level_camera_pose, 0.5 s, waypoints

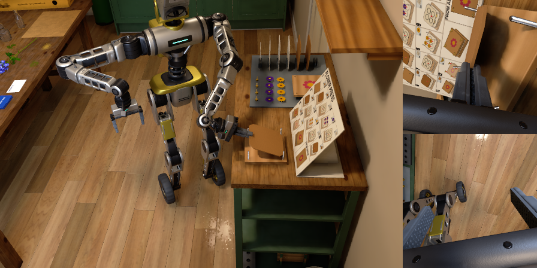R -411 1128 1348, 0 100 0, -93 0 -37, 110. L 121 1156 1272, 92 38 -8, -38 93 3, 3. Base. Camera 1253, -5 67 74, 100 8 0
R397782587500600500407500463110 L530789568592538492462593503003 B500500500

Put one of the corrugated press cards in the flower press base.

L531792568592538492462592503000
